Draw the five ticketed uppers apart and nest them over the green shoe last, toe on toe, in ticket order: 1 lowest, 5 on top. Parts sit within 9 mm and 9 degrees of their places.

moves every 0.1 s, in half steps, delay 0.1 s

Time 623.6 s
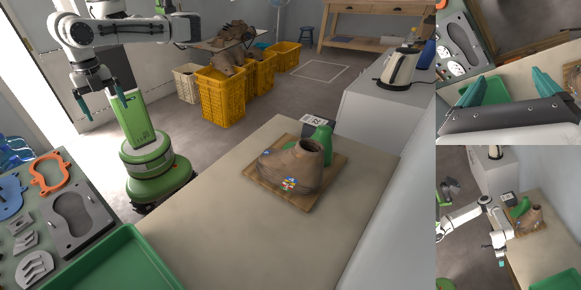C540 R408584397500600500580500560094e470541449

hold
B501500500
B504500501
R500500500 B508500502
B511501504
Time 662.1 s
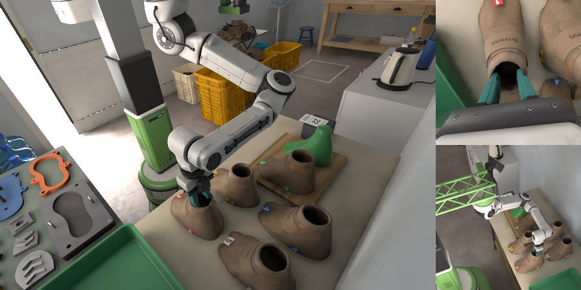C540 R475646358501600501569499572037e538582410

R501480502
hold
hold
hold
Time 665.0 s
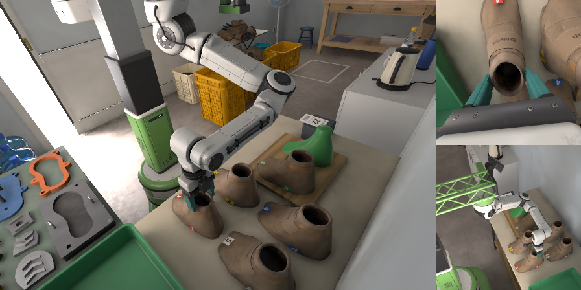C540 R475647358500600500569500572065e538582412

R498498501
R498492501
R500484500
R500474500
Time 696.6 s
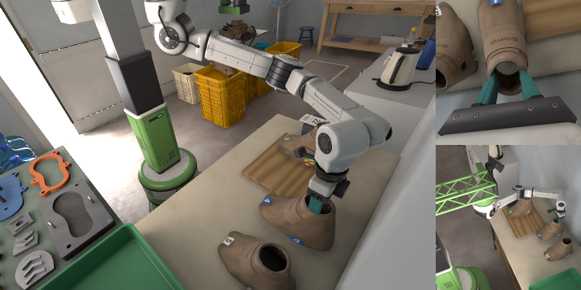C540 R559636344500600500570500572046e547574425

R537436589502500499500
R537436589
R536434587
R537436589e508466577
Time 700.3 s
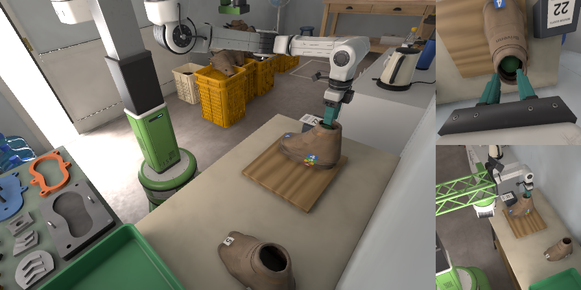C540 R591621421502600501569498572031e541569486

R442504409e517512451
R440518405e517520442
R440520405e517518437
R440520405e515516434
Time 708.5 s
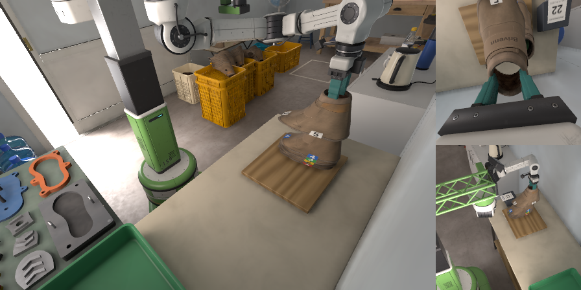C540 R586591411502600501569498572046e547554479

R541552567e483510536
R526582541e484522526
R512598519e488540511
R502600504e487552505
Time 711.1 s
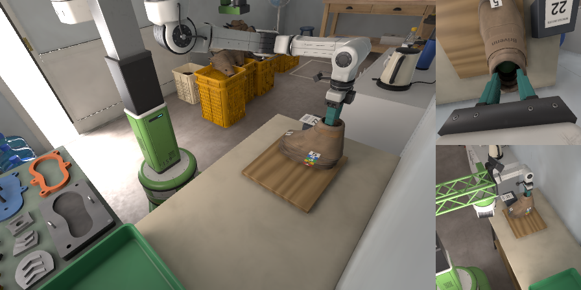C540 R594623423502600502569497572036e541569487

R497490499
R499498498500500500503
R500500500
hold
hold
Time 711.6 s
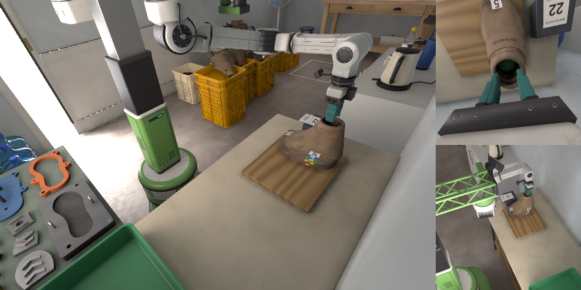C540 R594620423502600502569497572036e541567487

hold
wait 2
R498472501500500500540e503480505
R492446506500500500540e502468512
R470438529500500500540e486472539
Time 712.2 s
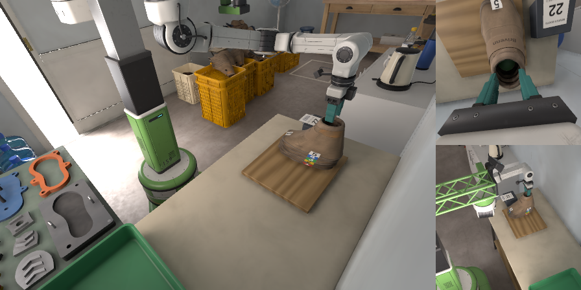C540 R594619423502600502569497572048e541566487

R443450552500500500537e466484565
R430464570e451490579
R423474574e443476586
R423480574e438474584
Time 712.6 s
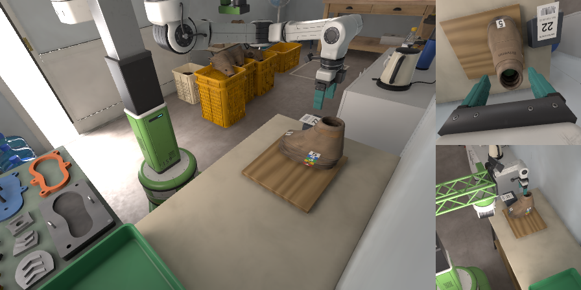C540 R584608433503600502569497572084e536561499

R426482570e437482573
R443486554e446482557
R462490535e464470539
R481496519e482474521
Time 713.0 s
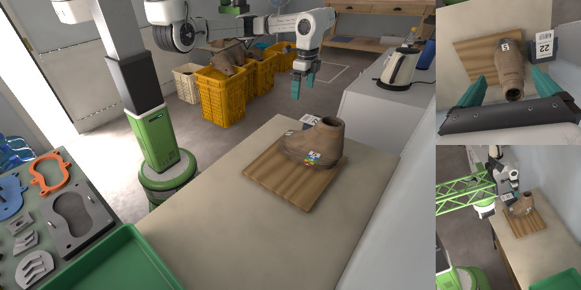C540 R569604447503600502569497572094e523557514

Re493490508
hold
hold
hold
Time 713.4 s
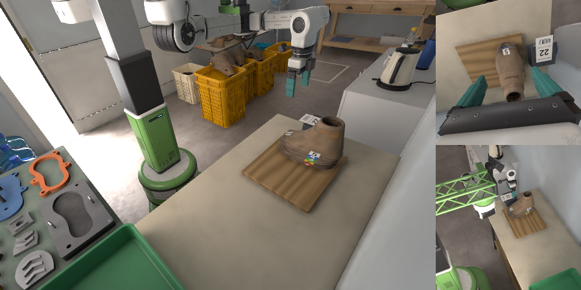C540 R567604449503600502569497572094e521554517

hold
hold
R500500500
hold
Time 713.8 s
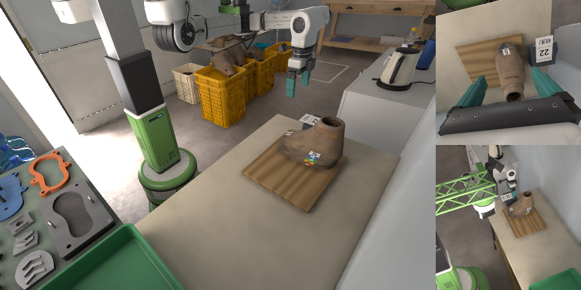C540 R567604449503600502569497572094e521554517

hold
hold
hold
hold
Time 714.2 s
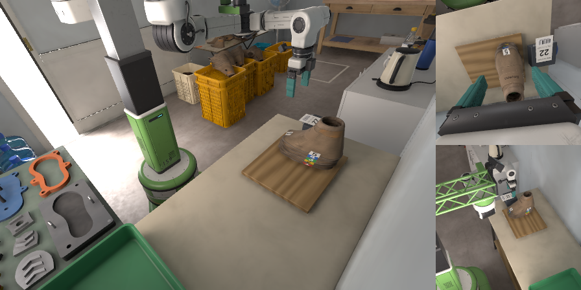C540 R567604449503600502569497572094e521554517

done
